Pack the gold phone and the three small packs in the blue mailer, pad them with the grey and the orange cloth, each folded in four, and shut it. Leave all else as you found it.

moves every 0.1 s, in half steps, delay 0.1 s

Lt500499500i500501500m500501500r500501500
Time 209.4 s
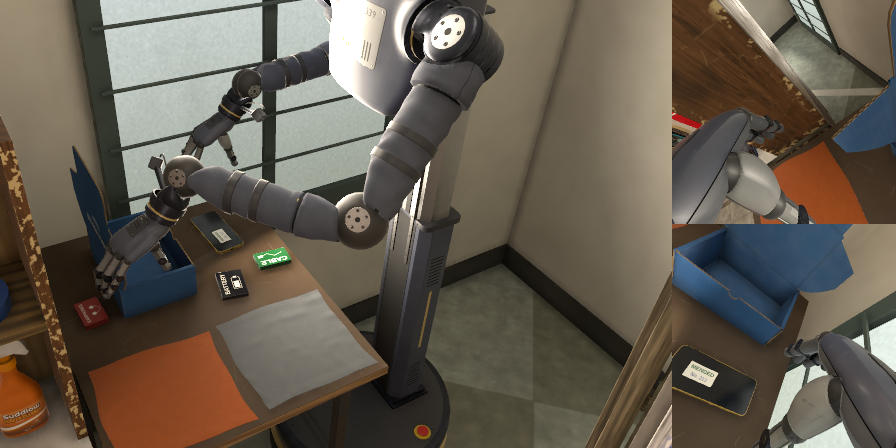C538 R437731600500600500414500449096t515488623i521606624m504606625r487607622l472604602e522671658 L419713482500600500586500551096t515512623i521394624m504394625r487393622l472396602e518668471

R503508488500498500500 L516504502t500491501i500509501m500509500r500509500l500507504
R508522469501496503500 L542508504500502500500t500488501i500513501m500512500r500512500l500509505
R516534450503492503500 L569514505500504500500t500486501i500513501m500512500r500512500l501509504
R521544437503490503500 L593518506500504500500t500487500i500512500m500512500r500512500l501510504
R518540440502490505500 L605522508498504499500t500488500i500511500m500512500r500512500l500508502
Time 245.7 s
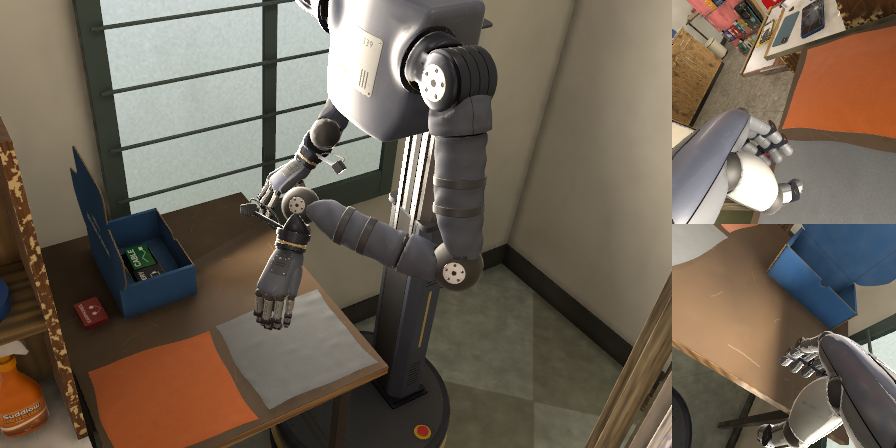C538 R483752586497600502414498449072t515503624i521590626m504590626r487590621l472592608e534672666 L481738485500600500533500594028t515475624i521431625m504432625r488431622l472429609e565698481

hold
hold
B500500497
B500500489
B500500477
L499500502 B500500465
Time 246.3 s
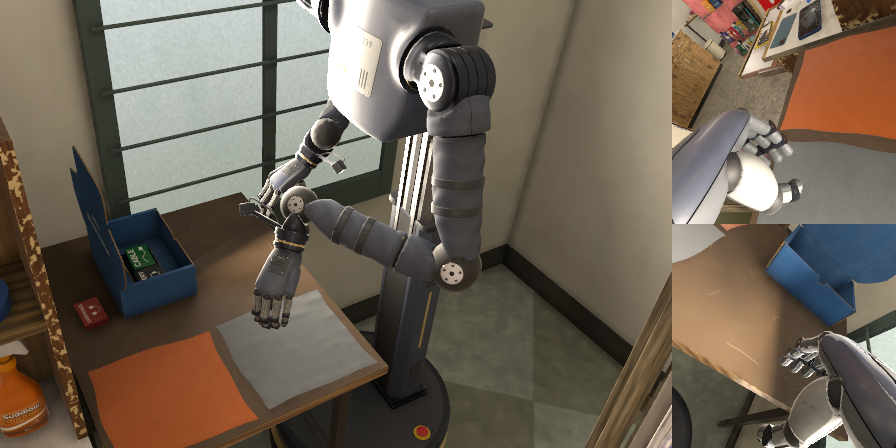C538 R483752588497600502413498451072t515503624i521590626m504590626r487590621l472592608e535672666 L479738486500600500535500594028t515475624i521431625m504432625r488431622l472429609e564698481

B500500454
R499500502 B500500444
L497500501 B500500437
B500500431
R502500501 B500500426
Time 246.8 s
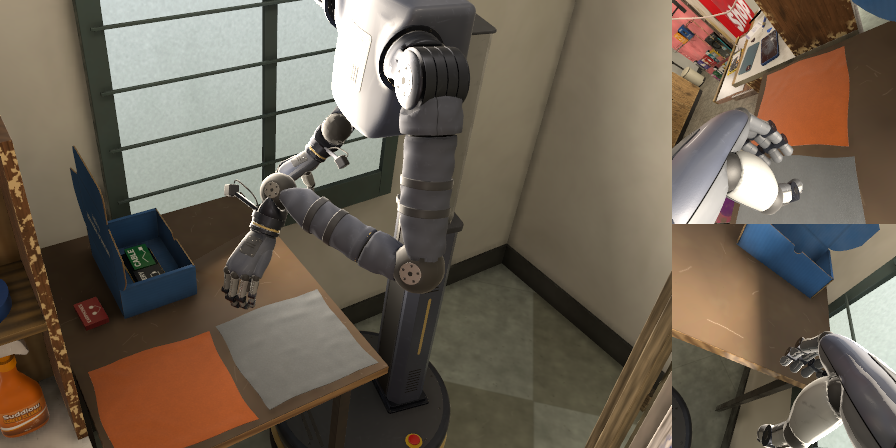C538 R488752600497600503405498470072t515503624i521590626m504590626r487590621l472592608e553672666 L464738501500600500553500585028t515475624i521431625m504432625r488431622l472429609e548698479

B500500423
B500500423
B500500425
B500500428
B500500432
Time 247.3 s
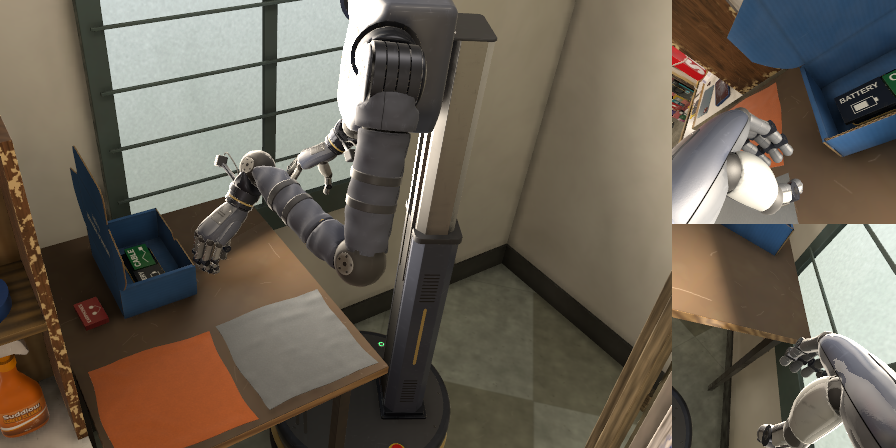C538 R499752614498600504400498498072t515503624i521590626m504590626r487590621l472592608e580672660 L447738527500600500575500566028t515475624i521431625m504432625r488431622l472429609e521698481

B500500439
B500500448
B500500458
R498500499 L501500498 B500500469
B500500481
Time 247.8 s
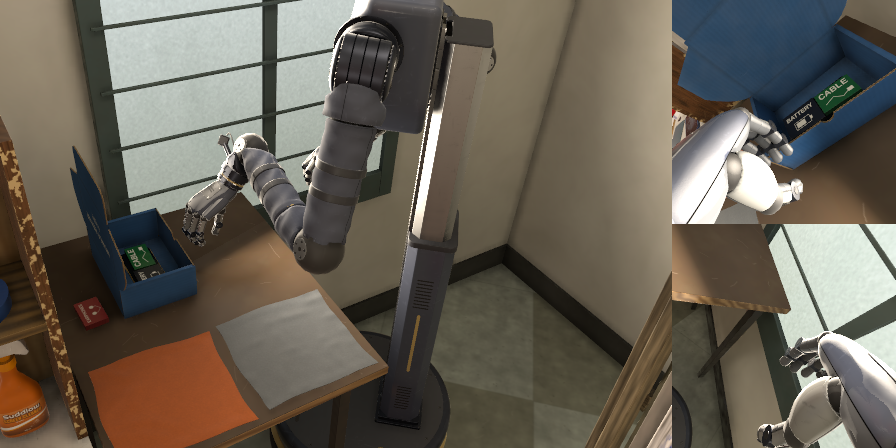C538 R509752622499600504402498518072t515503624i521590626m504590626r487590621l472592608e598672650 L441738547500600500587500550028t515475624i521431625m504432625r488431622l472429609e503698488

B501500492
L501500498 B510500499
B524500501
B537500501
B540500501
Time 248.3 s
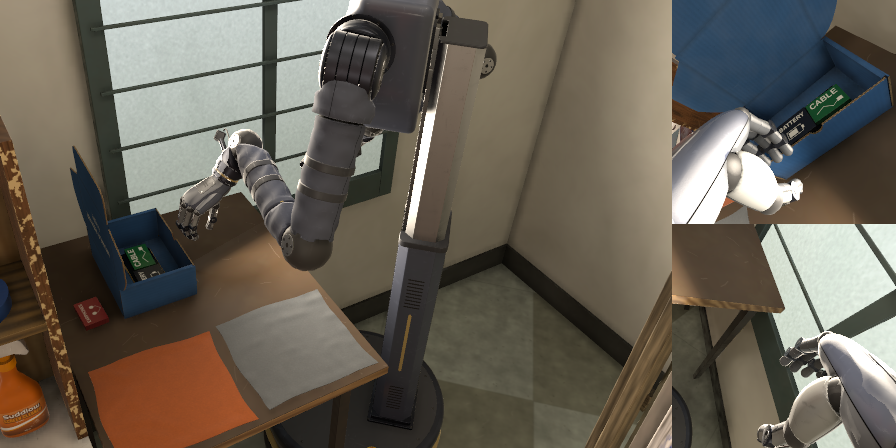C538 R506752624498600504402498520072t515503624i521590626m504590626r487590621l472592608e596672649 L437738550499600500588501548028t515475624i521431625m504432625r488431622l472429609e495698490

B532500501
B517500500
hold
hold
hold
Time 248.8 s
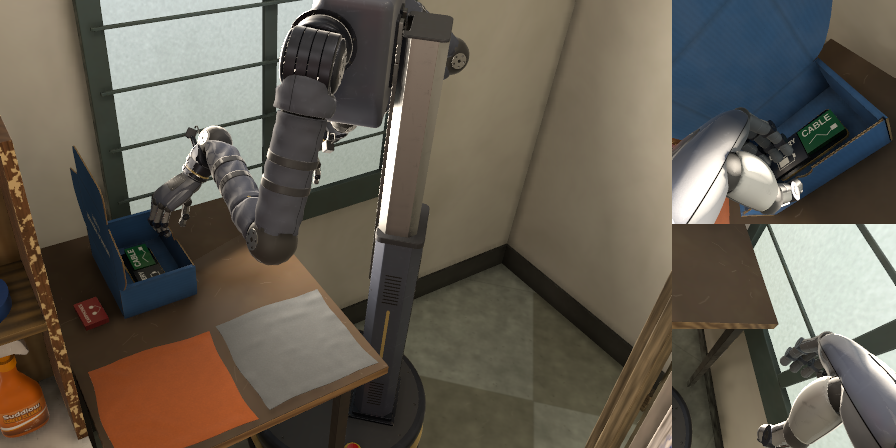C538 R492753627499600504402499520072t515503624i521590626m504590626r487590621l472592608e583672651 L422738553500600500588500548028t515475624i521431625m504432625r488431622l472429609e482698493

hold
hold
hold
hold
hold
